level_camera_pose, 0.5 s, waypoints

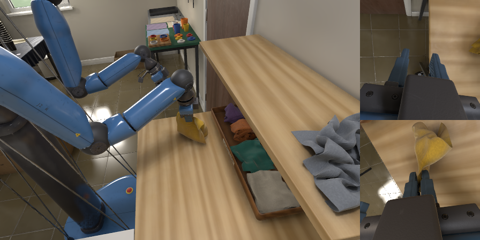R -4 527 633, 6 95 30, -4 31 -95, 9. L -91 528 865, 47 88 -2, -4 0 -100, 38. Base. Camera 668, -5 65 76, 100 8 0
R499632408506595530496531405009 L477632466547588498496500400038 B500500500

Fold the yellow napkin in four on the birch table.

R499627408509595531491532406006
